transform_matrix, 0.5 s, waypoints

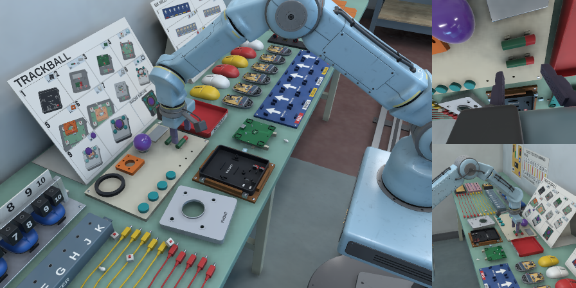R 654 118 54, 0 0 -100, 0 -100 0, 57. Camera 218 753 680, 34 -68 -65, -90 -44 0
matrix: 1.000 0.000 0.002 0.654 0.000 -1.000 -0.001 0.118 0.002 0.001 -1.000 0.054; gripper: 0.057

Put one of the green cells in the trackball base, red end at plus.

matrix: 1.000 -0.001 0.004 0.656 0.000 -1.000 -0.008 0.114 0.004 0.008 -1.000 0.032
